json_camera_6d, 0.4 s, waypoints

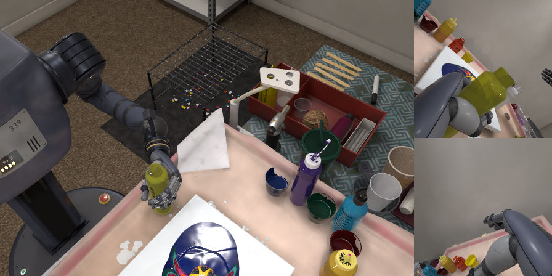R -185 326 487, 80 -24 54, 57 56 -60, 96, tips 15 -12 123, 21 106 124, 4 106 125, -13 107 122, -28 104 102. L -132 145 900, -42 75 -51, -91 -31 28, 4, tips 16 -31 121, 19 -56 124, 4 -45 121, -12 -51 121, -28 -67 110. Camera 915, -2 -60 -80
{"right": {"position": [-0.185, 0.326, 0.487], "rotation": [0.162, -0.792, -0.589, 0.573, 0.561, -0.597], "gripper": 0.096, "thumb": [0.015, -0.012, 0.123], "index": [0.021, 0.106, 0.124], "middle": [0.004, 0.106, 0.125], "ring": [-0.013, 0.107, 0.122], "little": [-0.028, 0.104, 0.102]}, "left": {"position": [-0.132, 0.145, 0.900], "rotation": [-0.050, -0.584, -0.810, -0.907, -0.314, 0.282], "gripper": 0.004, "thumb": [0.016, -0.031, 0.121], "index": [0.019, -0.056, 0.124], "middle": [0.004, -0.045, 0.121], "ring": [-0.012, -0.051, 0.121], "little": [-0.028, -0.067, 0.110]}}

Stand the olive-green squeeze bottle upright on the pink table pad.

{"right": {"position": [-0.185, 0.326, 0.487], "rotation": [0.162, -0.792, -0.589, 0.573, 0.561, -0.598], "gripper": 0.096, "thumb": [0.015, -0.012, 0.123], "index": [0.021, 0.106, 0.124], "middle": [0.004, 0.106, 0.125], "ring": [-0.013, 0.107, 0.122], "little": [-0.028, 0.104, 0.102]}, "left": {"position": [-0.132, 0.145, 0.900], "rotation": [-0.051, -0.582, -0.812, -0.907, -0.314, 0.282], "gripper": 0.008, "thumb": [0.016, -0.029, 0.121], "index": [0.019, -0.059, 0.124], "middle": [0.004, -0.048, 0.121], "ring": [-0.012, -0.054, 0.121], "little": [-0.028, -0.070, 0.110]}}
